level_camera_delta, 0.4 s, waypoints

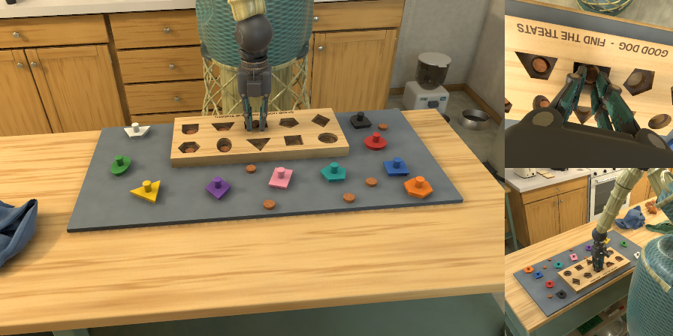R -6 583 982, 0 100 1, 100 0 -5, 20. Base. Camera 645, -1 60 80, 100 2 0

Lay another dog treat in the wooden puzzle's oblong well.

R500499500500502500511 B500500500
